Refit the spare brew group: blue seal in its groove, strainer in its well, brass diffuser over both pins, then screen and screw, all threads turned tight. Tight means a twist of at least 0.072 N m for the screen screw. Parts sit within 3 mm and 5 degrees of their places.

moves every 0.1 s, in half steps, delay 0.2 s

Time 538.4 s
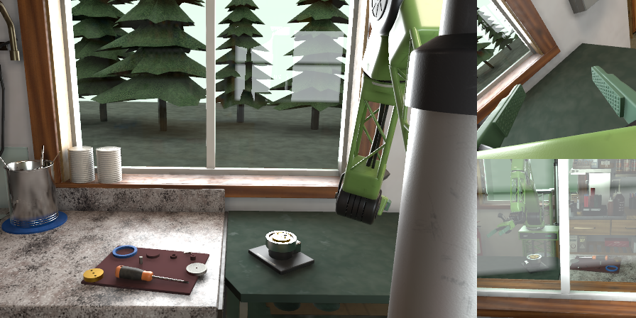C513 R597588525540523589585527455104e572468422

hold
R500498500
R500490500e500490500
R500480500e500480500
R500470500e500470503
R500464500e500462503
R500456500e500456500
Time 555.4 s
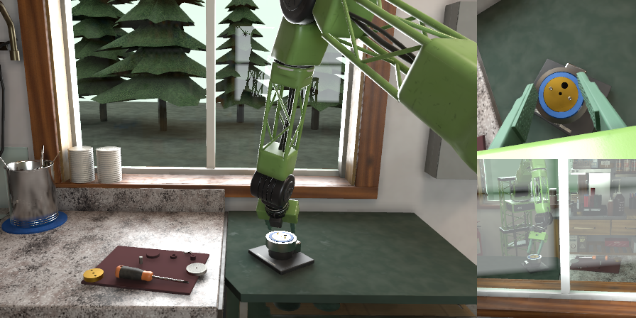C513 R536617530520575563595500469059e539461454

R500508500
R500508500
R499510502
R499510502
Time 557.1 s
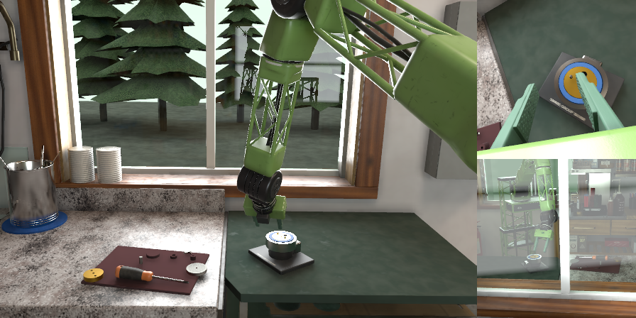C513 R526614528518575564596500473056e532459450

R391500490500488500497
R391502490500488500500
R389500488499488502496
R391502487499488502500
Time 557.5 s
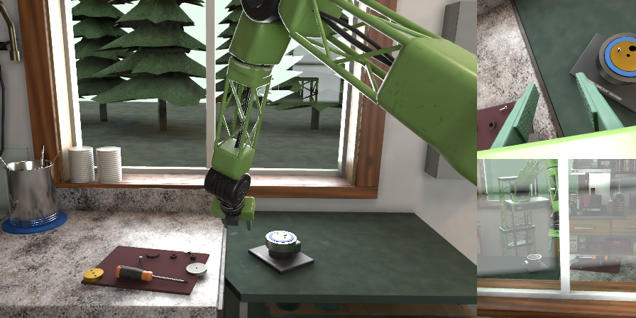C513 R500615525512575565598500482056e519462444

R392502488500488500500
R392502488500488500500
R391500490500488500500
R392498488500488500497
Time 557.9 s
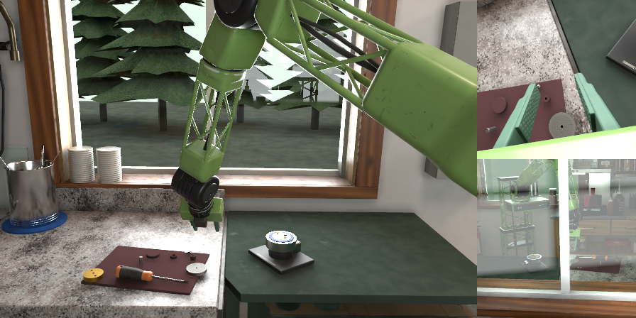C513 R477615522506575566600500491052e507466437

R391502487499488502500
R391502487499488502500
R394502489500488500500
R410512491500490500500
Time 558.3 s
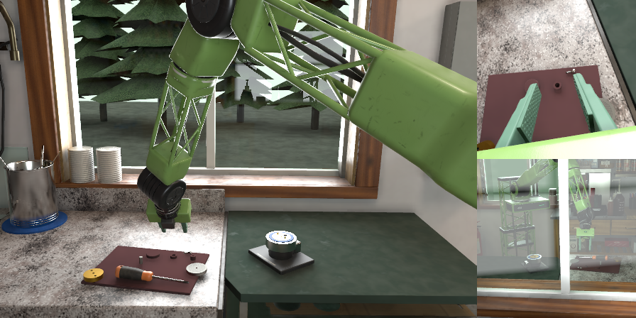C513 R454615520501575566600500499049e496470431

R433526493500492500500
R458534496
R477534498500496503500
R493534500
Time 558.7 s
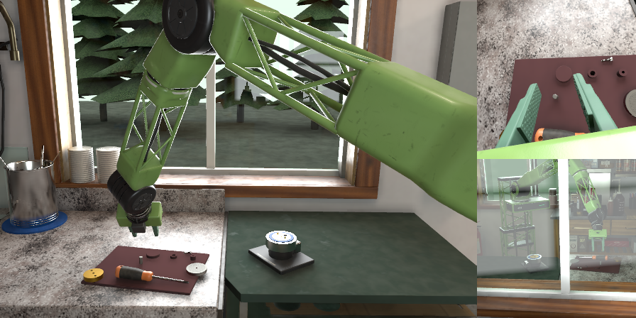C513 R435618517497576565600499506049e487478427

R499526502
R500518500
R500514500
R500508500
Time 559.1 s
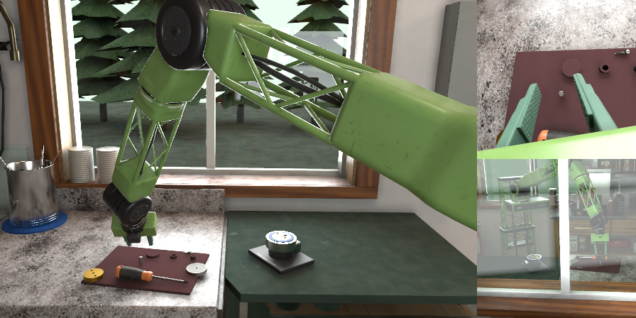C513 R432625517495576565600500508049e485483428

hold
hold
R502510501500500500485
R500524503500500500473
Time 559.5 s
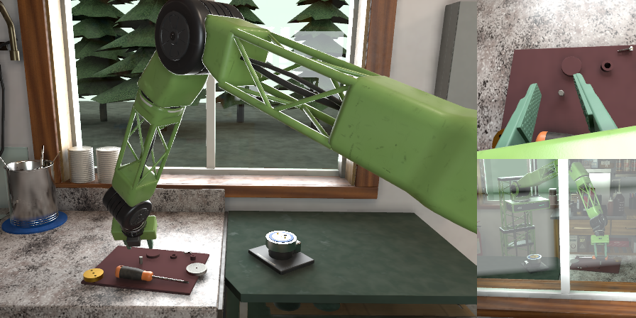C513 R432626517495576565600500508049e484485429

R499534504
R500534503501500498478
R502530501
R500524500500500500490
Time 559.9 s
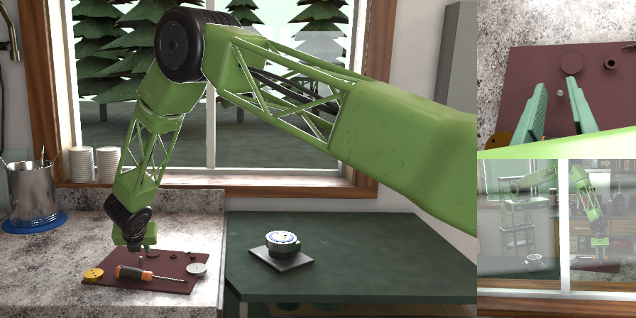C513 R432631518495576565600500508029e483488430

R499512502
R500506503
hold
hold
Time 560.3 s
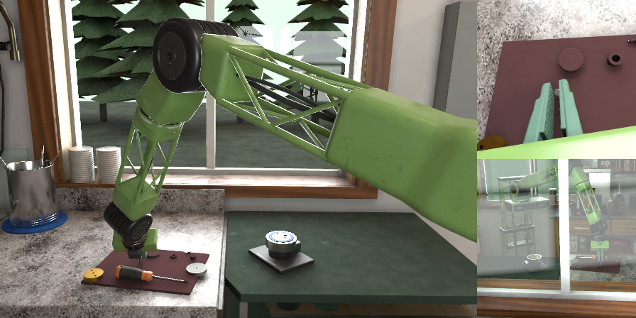C513 R432636518495575565600500508010e482493431

R500500500500500500496
hold
R500500500
hold
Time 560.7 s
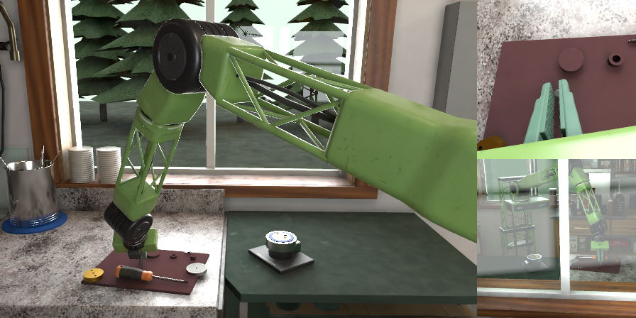C513 R432636518495575565600500508009e482493431

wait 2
R500490500
R503478500
R516466502500502500500
R534460505500504500500
R563464509500508500500
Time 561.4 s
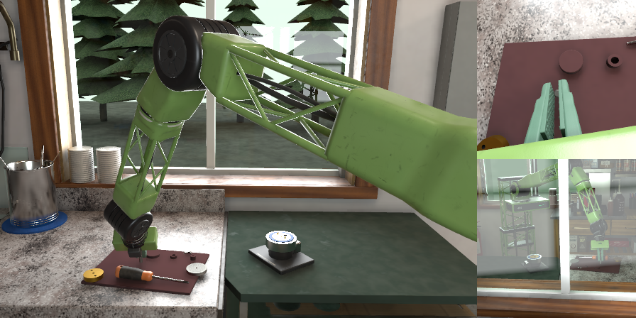C513 R432634518495575565600500508009e483491430

R591474512500510500500
R605480512500510500500
R609482513500510500500
R608482512498512499500
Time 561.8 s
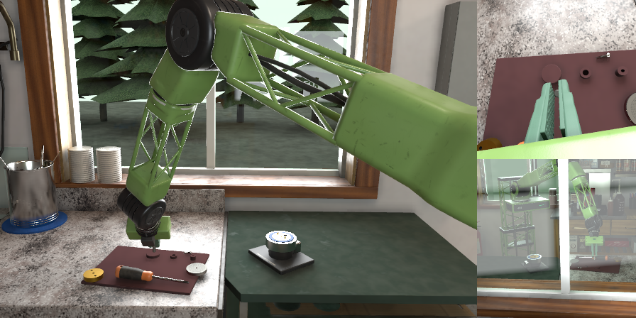C513 R445627520498575566600500503009e490482432

R609484513498512499500
R608482512500512500500
R608482512500512500500
R608482512498512499500
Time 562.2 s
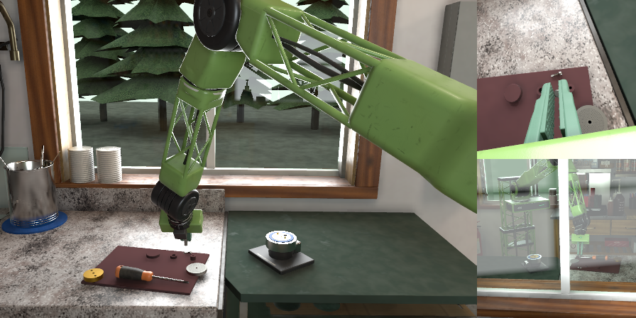C513 R468623523503575566600500495009e501474438

R609482513498512499500
R609482513500512500500
R609482513501510498500
R608482512501510498500
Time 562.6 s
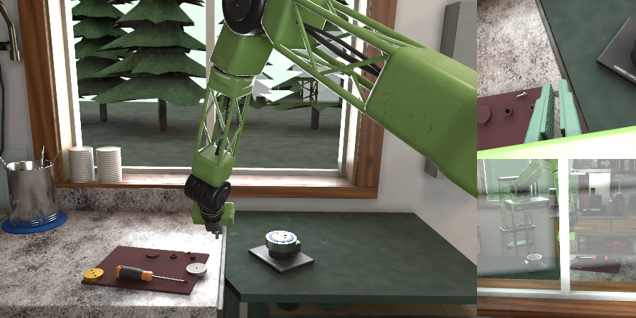C513 R488619525508576565599500488009e514467443

R606482511500512500500
R608482512500512500500
R608482512498512499500
R601484512498512499500
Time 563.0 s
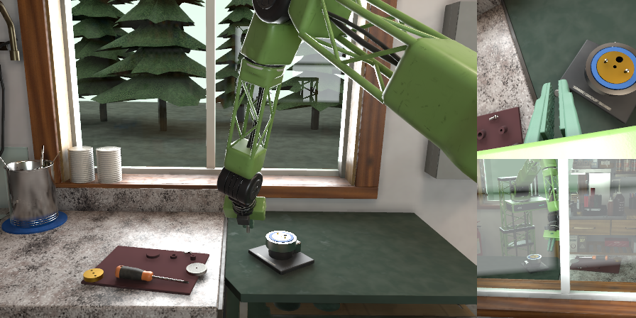C513 R511615528513575565598500480009e527461448

R587492509500510500500
R561504508
R535516503501504498500
R513526502
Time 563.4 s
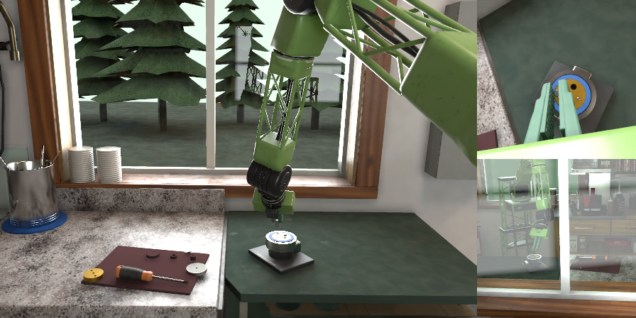C513 R533612531518576563596500472009e541457452

R504526501
R503520500
R500514500
hold
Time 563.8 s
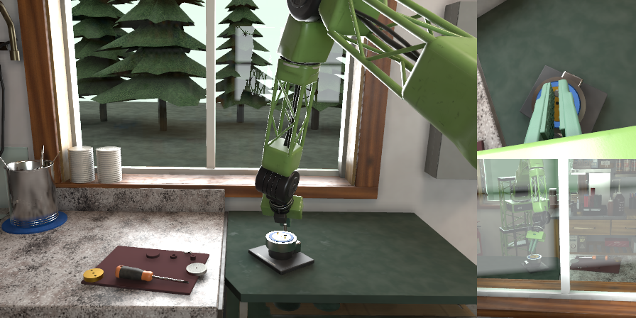C513 R540616532520575563595500470009e542460455

hold
hold
hold
hold
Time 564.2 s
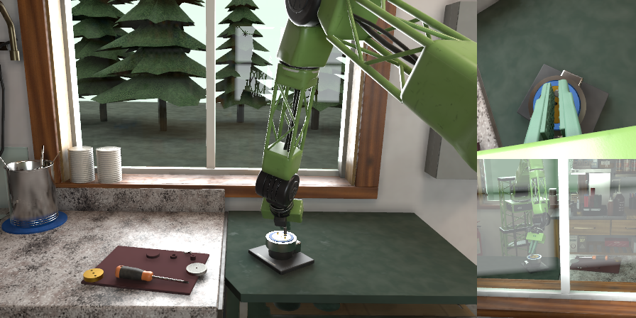C513 R540618532520575563595500470009e542462456

R500502500
R500504500499500502500
R500508500
R500508500
R500508500
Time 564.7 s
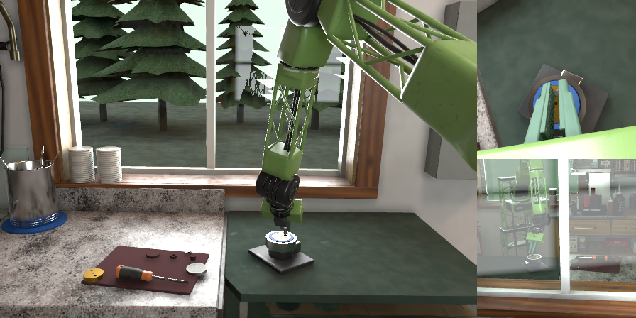C513 R540619532520575563595500470009e542462456

R500508500
hold
hold
hold
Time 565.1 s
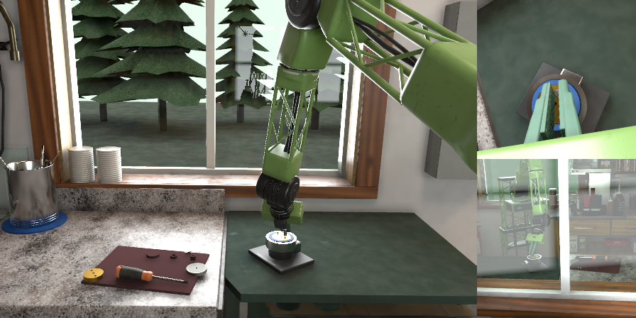C513 R540620532520576562595500470009e542463457

R500502500
R500504500
R500506500
R500506500
R500506500500500500507
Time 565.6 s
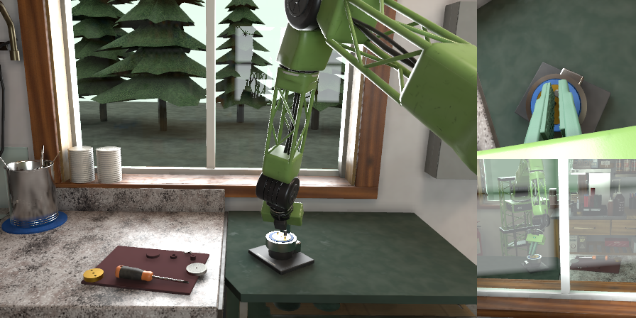C513 R540621532520576562595500470009e542464457

hold
hold
R500498500
hold
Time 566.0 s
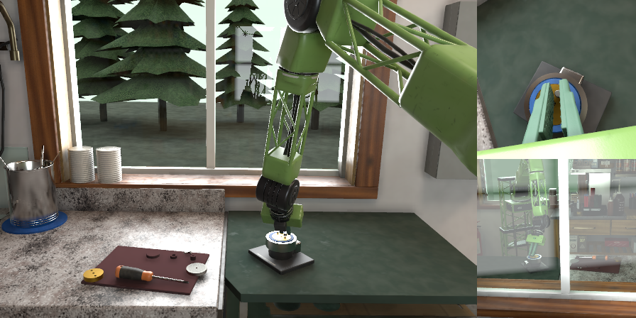C513 R540622532520576562595500470015e542465457

hold
hold
R500490500
R497478498500502500503
R484468495502512504503
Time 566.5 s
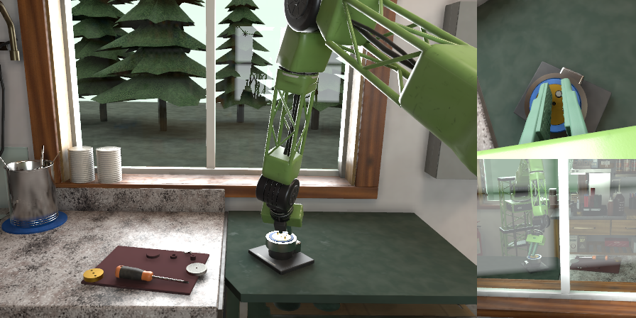C513 R540622532520576562595500470016e542465457

R469468492505524511505
R448480489509538519500
R436494486511548523503
R431504482511552525500
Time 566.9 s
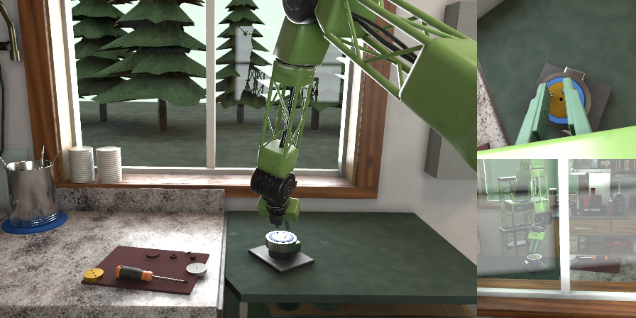C513 R536616531522575562592504461022e539461454

R431504482511554525503
R433504480511554525500
R431506482511552525503
R433506483511552525500
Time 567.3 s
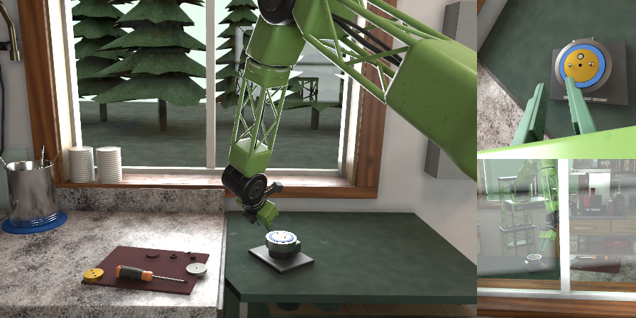C513 R523616527531576558569524432028e527463449

R434504482511554525504
R433506480510554527500
R433506480508552526503
R434506482507552528500
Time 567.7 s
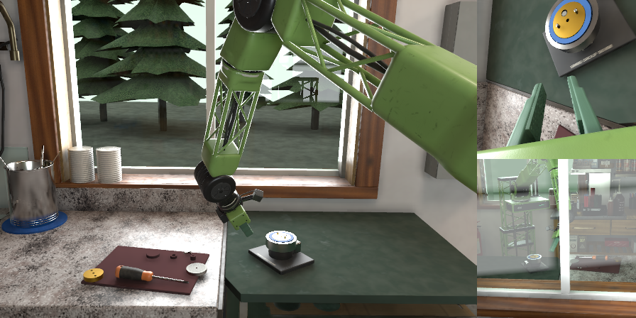C513 R508617523538578550532540414035e516467444

R434508482507554528503
R434508482506554526500
R433506480503552527503
R433506480502552528500
